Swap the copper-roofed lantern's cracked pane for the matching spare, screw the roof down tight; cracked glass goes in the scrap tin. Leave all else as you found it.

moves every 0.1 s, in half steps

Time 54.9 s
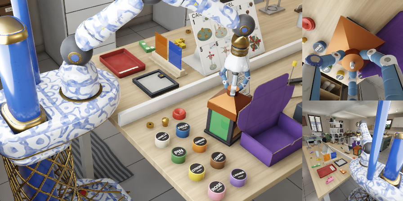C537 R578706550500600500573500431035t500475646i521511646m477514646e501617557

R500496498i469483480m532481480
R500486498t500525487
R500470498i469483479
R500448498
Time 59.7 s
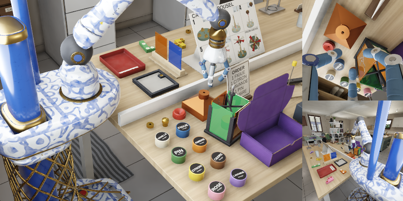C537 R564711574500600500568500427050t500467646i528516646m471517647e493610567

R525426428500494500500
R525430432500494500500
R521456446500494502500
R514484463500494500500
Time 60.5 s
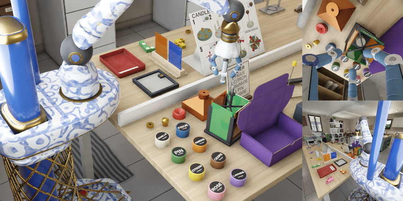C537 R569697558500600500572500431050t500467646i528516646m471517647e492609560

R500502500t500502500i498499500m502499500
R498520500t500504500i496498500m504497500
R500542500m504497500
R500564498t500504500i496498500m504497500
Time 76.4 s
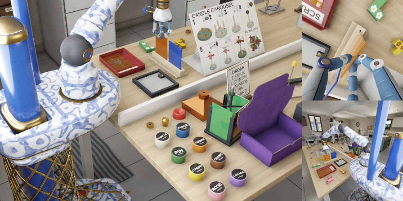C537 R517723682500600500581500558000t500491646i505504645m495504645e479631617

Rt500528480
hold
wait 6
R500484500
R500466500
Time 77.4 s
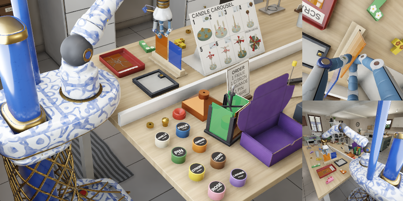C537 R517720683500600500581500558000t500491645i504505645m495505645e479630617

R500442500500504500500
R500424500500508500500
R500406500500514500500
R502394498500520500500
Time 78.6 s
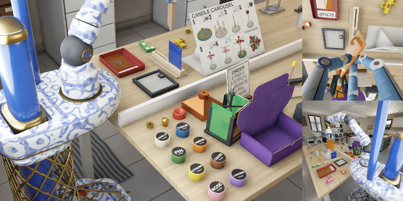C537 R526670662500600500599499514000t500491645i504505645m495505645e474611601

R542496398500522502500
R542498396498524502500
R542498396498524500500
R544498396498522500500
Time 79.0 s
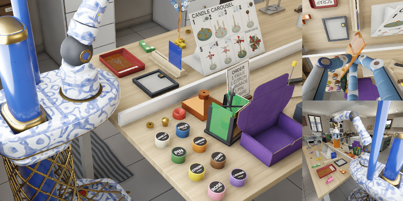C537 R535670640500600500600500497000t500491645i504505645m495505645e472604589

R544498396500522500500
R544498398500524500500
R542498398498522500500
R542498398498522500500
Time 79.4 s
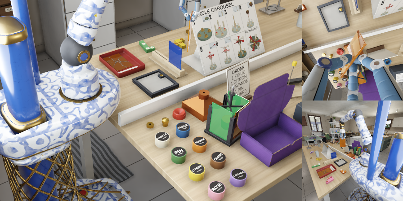C537 R544670618500600500598500481000t500491645i504505645m495505645e473600581

R542498398498522500500
R542498398498524500500
R542500398500524500500
R544500398500522500500
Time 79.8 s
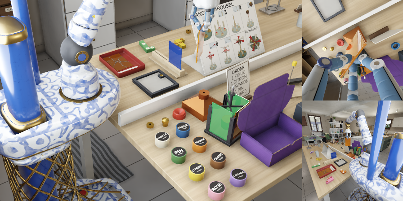C537 R553670596500600501593501464000t500491645i504505645m495505645e475600575

R544498396498522500500
R542498398498522500500
R542498396498524498500
R542500398498522498500
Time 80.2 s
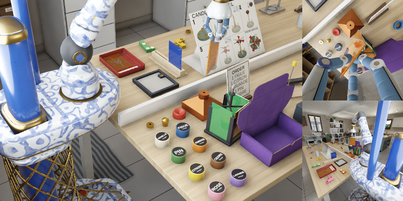C537 R562669574500600500586500449000t500491645i504505645m495505645e481602569

R539514403500524500500
R537530411500526500500
R524558442498524500500
R508578475498522498500
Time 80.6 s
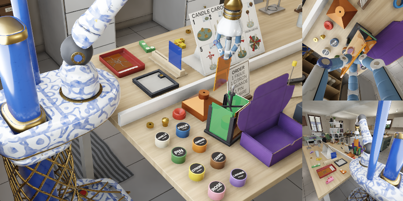C537 R569679559499600500576501434000t500491645i504505645m495505645e488606565

R500572496500514498500
R498554502
R500528502
hold
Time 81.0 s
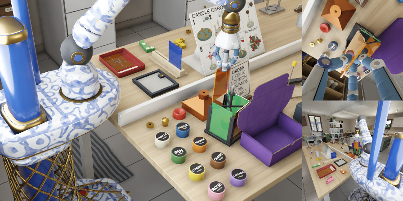C537 R569689559500600500573500431000t500491645i504505645m495505645e490608566

hold
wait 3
R498500500
hold
R498498500
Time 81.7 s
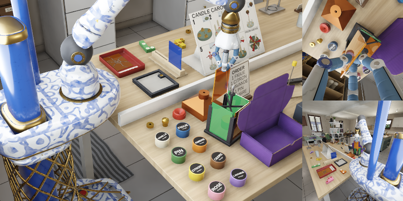C537 R569689559500600500573500431000t500491645i504505645m495505645e490607566

hold
hold
hold
R504502504496500504500
R505506507493498505500
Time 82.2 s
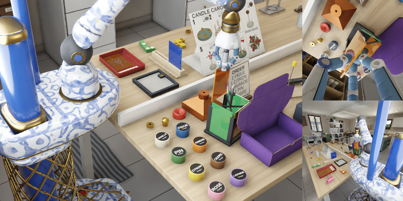C537 R569689559499600499573500431000t500491645i504505645m495505645e490608566

R507510507491498505500
R506510505493498505500
R504510504
R502510502
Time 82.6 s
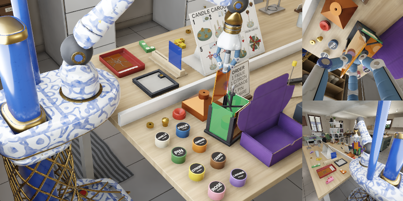C537 R570691560496600495574500432000t500491645i504505645m495505645e494611568

R500506502
R500504502
R500504500500500498500
R498504498502500496500
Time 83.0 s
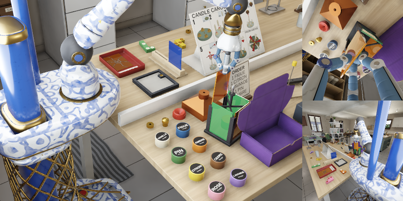C537 R570693560497600495574499432000t500491645i504505645m495505645e494611568

R494506495504500496500
R495506493504500496500
R493512493504500496500
R493516491505500494500
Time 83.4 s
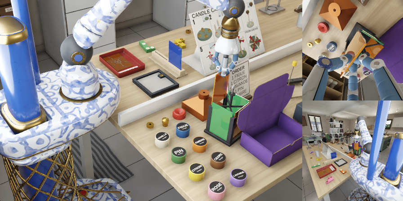C537 R569695559499600498574499432000t500491645i504505645m495505645e492609567

R495512493
hold
hold
hold
R500524500
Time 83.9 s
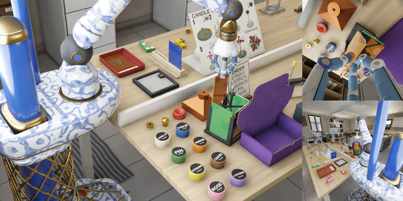C537 R568696559501600499574499432000t500491645i504505645m495505645e491609566

R500552500
R500570500
R498574500e523520494
R498574500e525522494
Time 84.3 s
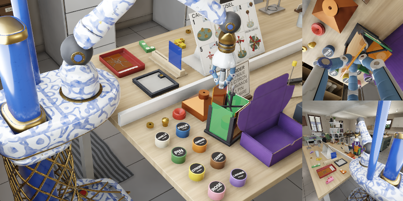C537 R568710559500600499574499432000t500491645i504505645m495505645e495612566

R498570500
R498552500
R498534500
R498516500
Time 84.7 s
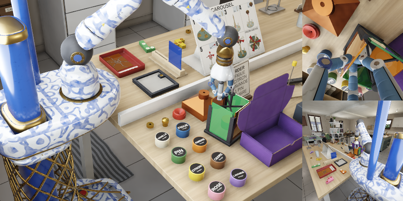C537 R569721559501600499573499432000t500491645i504505645m495505645e500616566

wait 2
R498502500t500515492i482488486m518489487
Rt500499500i499500500m501500500
Ri501500500m499500500
Rt500499500i501500500m499500500
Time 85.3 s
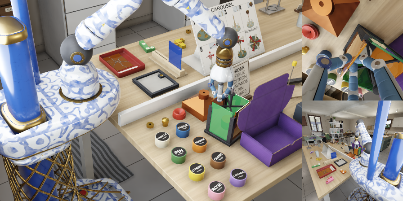C537 R569722559501600499573499432003t500489646i506506646m493506646e500617566

Rt500498499i501500499m499500499
R500498500i502500499m498500499
R500476502t500490500i510504500m491504500
R500448502t500485501i518508500m483507500
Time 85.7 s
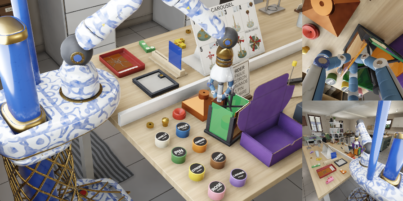C537 R569721559500600499573499432010t500486645i509508646m490508645e499616566

R500422500t500482501i522510500m480509501
R500414502502502500500t500482501i518509501m482509501
R494428520502504500500t500486501i513507501m487507501
R486458539500508502500t500492500
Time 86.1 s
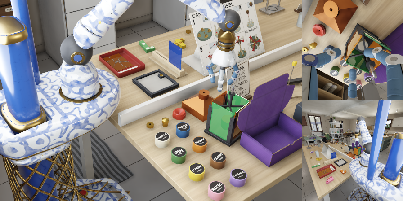C537 R568705560501600500573499431056t500463647i531518646m469518646e493610566

R480500558500510502500
R477536572500508500500
R474554578500508500500
R473556578500508500500
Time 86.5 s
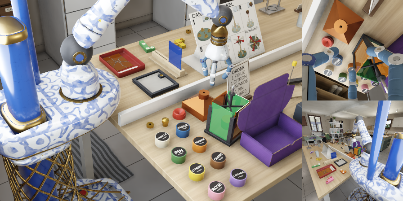C537 R563709574500600500568499427063t500460646i535520647m466520646e491610573

R475562570500508500500
R478566560502508500500
R486560539502506500500
R492548517500504500500
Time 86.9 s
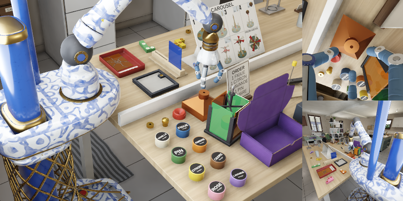C537 R559723587500600500564500423063t500460646i535520647m466520646e493613580

R498526504
hold
R500500500
hold
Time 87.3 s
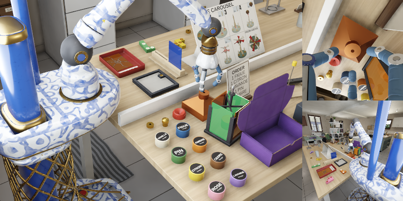C537 R559726587500600500563500422063t500460646i535520647m466520646e494615581

R500502500t500502500i498498500m502499500
R500516500t500505500i496497500m504498500
R500532500
R502540500t500505500i496498500m504498500
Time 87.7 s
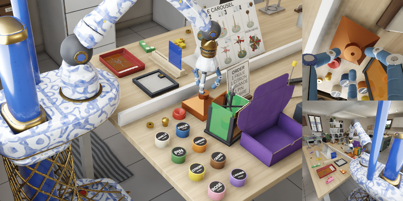C537 R559731588500600500563500422055t500465646i531518647m469518646e495617581

R500538500t500504500i496498500m504498500
R500534498t500504500i496498500m504498500
R500526498t500504500i496498500m504498500
R500516500t500504500i496498500m504498500
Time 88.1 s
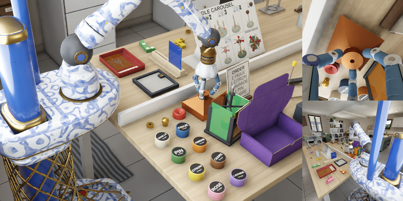C537 R559738587500600500563500422045t500470646i527515647m474515646e499620582

Rt500504500i496498500m504498500
Rt500499500i496498500m504498500
Rt500499500i496498500m504498500
Ri498499500m499500500
Rt500511497i488493495m512493495
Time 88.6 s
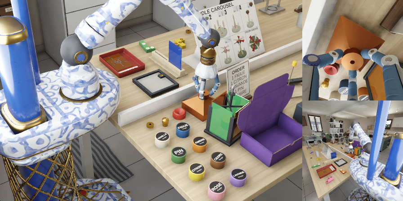C537 R559738588500600500563500422040t500470646i523513647m476514647e499621582

Rt500521492i476486487m524486487
Rt500527487i468482479m532482479
R500496500t500520491i475486485m526485485
R500482500t500517493i478488488m523487488
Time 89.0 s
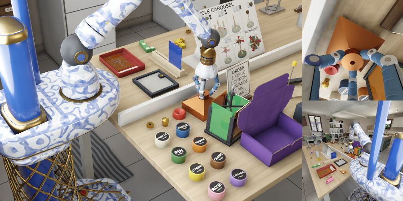C537 R559737588500600500563500422035t500474646i522512646m478513646e499621582

R500464500
R500438500
R500416500500498500500t500518492i476488486m524485486
R500400500t500521491i473486484m527484484
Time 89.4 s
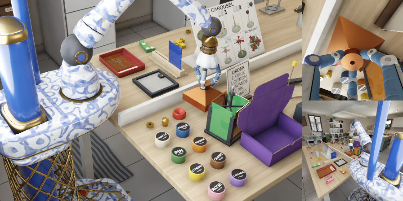C537 R559723588500600500564500423035t500474646i522512646m477513646e494615581

R500396500500498500500t500523489i470485481m530482481
R502392500500498502500t500525488i469484480m531482480
R502390498500496502500
R502390498
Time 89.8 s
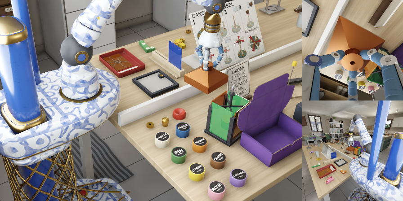C537 R559700587500600500565500424035t500474646i521512646m478513646e486607578

R505392494500498500500
R512398479500496500500
R522406462
R532426439500496502500
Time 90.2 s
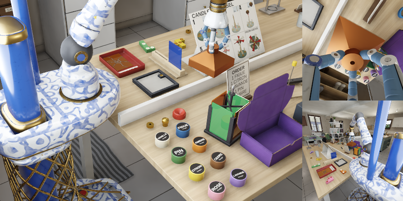C537 R562679582500600500567500426035t500474646i521512646m478513646e482603574

R540448421
R547472410500496500500
R547488404
R547498404t500524488i469485480
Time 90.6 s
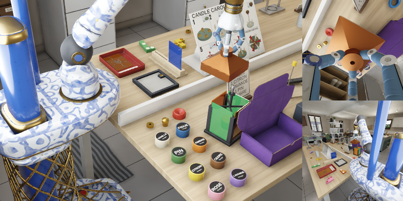C537 R571674562500600500569500427035t500474646i521512646m478513646e489607568

R547504408498498500500
R535518433
R518530463500498500500
R505522486500498498500
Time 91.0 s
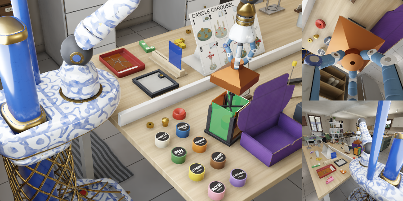C537 R578678550499600500570501428035t500474645i521512646m477513646e498614562

hold
hold
hold
R500526502498502500500
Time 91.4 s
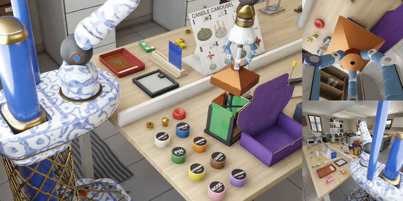C537 R578679550500600500570500429035t500474645i521512646m477513646e497614562

R498556502496504500500i468486480m532482479
R498572502
R498568502
R498550500
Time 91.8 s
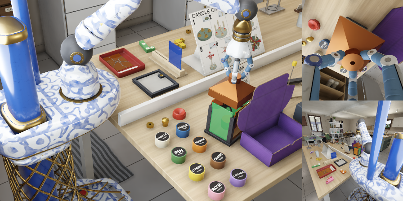C537 R578694550500600498569499427035t500474645i521513646m477514646e499615563

R498530500
R500518500
R500514500
R500508500
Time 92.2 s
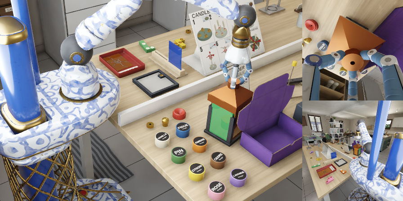C537 R578698550500600498569499427035t500474645i521513646m477514646e500616563

hold
hold
R498516500
R498536500
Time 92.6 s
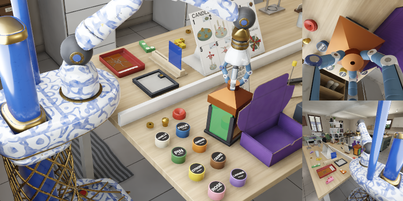C537 R578701550500600498569499427035t500475645i521513646m477514646e500616564

R500538500
R500526500
R498512500
hold
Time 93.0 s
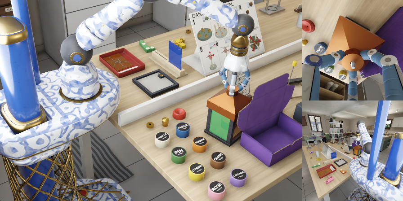C537 R578706550500600498569499427035t500475645i521513646m477514646e501618564

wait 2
R500502500t500512495i483493492m517490492
Rt500499500i499500500m501500500
Ri501500500m499500500
Rt500499500i501500500m499500500
Rt500499500i501501500m499501500
R500498500t500498500i502501500m499501500
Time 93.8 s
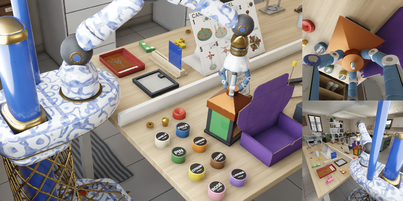C537 R578706550500600498569499427041t500472646i524514646m475515646e501618564

R500474500t500492500i508505500m494503500
R498446500500498500500t500492501i507504500
R486426503500482500500t500495501
R469424505500464500500
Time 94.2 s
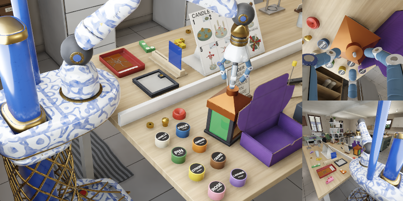C537 R576695551501600498575499434055t500464646i530518646m469518646e498615563

R437450510500456502500
R408480513500454502500
R396498516500454502500
R394500516500452502500
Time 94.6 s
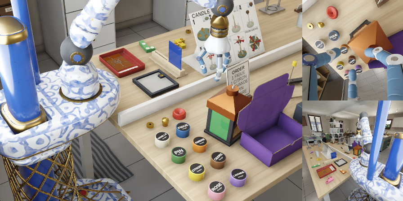C537 R557690553501600499593498463056t500464647i531518646m469518646e482602562

R394500516500452502500
R396500516500452502500
R396508516500450504500
R398518516502446504500
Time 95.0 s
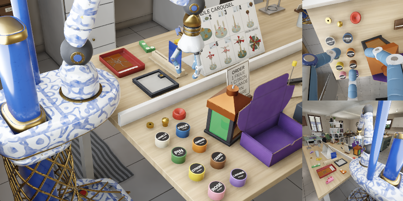C537 R535691557501600499600498499056t500464647i531518646m469518646e463593560

R408540513502442504500
R421562511500438504500
R443582509500438502500
R465594505500442502500
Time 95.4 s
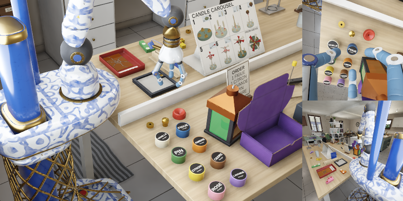C537 R520706559501600499591499542056t500464647i531518646m469518646e456591559

R484602502500448502500
R496604502500450502500
R500604500500452500500
R498600500502456500500
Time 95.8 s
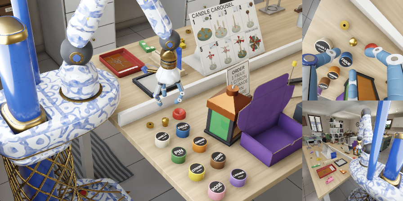C537 R519728559500600499569501572056t500464647i531518646m469518646e472596560

R498582500502464500500
R500558500500474498500
R500530500500486498500
hold
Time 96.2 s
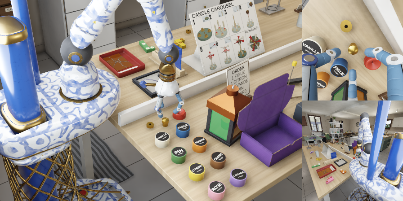C537 R519739559500600500557500582056t500464647i531518646m469518646e484603559

hold
hold
R500518502t500503500i498499500m502499500
R500536504t500505500i496497500m504498500
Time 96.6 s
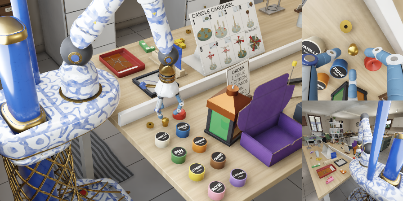C537 R518742559500600500557500582053t500466647i530518646m470518646e486604559

R500542504t500505500
R500540502t500505500i496497500m504498500
R500536500t500505500i496498500m504498500
R500528500t500505500i496498500m504498500
